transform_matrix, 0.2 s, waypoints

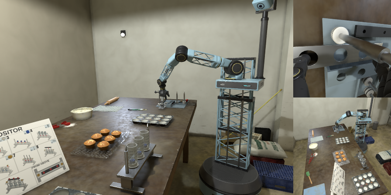R 111 -740 56, -32 -11 -94, -89 -30 34, 152, tips 0 -91 175, 30 122 159, 0 88 178, -30 124 157. Base. Camera 1960 487 566, -76 -62 -20, -62 78 -3
matrix: 0.320 -0.890 -0.324 0.111 -0.947 -0.300 -0.113 -0.740 0.003 0.344 -0.939 0.056; gripper: 0.152; thumb: 0.000 -0.091 0.175; index: 0.030 0.122 0.159; middle: 0.000 0.088 0.178; ring: -0.030 0.124 0.157
base: 0.000 0.000 0.000

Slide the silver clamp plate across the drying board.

matrix: 0.321 -0.891 -0.320 0.135 -0.947 -0.300 -0.115 -0.733 0.006 0.340 -0.940 0.055; thumb: 0.000 -0.092 0.175; index: 0.030 0.125 0.156; middle: 0.000 0.087 0.179
